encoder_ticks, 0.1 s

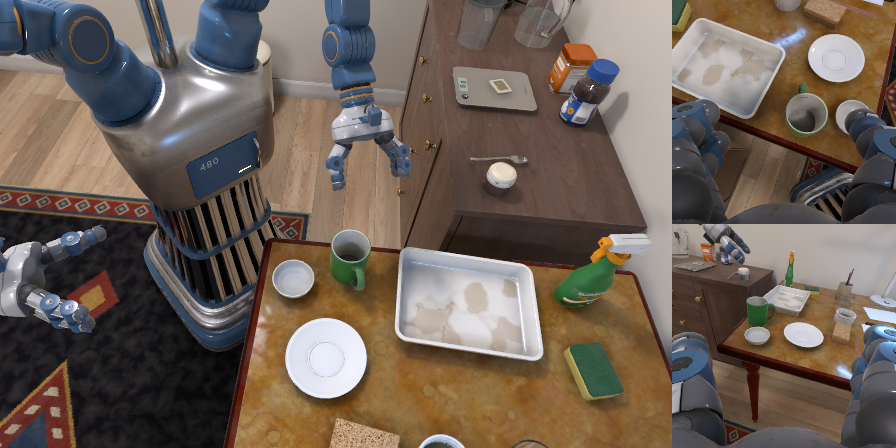R joints 65 37 16 101 53 78 -60, 415 -353 998, 51 85 -12, 86 -51 5, 115, tips 0 -72 116, 15 70 117, -15 70 117. L joints -8 25 -8 128 -12 -15 76, 519 112 989, 66 -29 -69, -38 -93 2, 95, tips 0 60 116, 15 -58 117, -15 -58 117. Torso joints 174. Camera 861 -306 1568, -41 42 -81, 65 76 6
2792,2474,2230,3197,2654,2938,1363,115,0,-72,116,15,70,117,-15,70,117,1952,2337,1962,3505,1914,1875,2915,95,0,60,116,15,-58,117,-15,-58,117,174

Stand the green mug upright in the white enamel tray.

2792,2475,2230,3196,2653,2939,1364,115,0,-72,116,15,70,117,-15,70,117,1880,2427,1912,3446,1975,1928,2888,98,0,61,116,15,-60,117,-15,-60,117,174
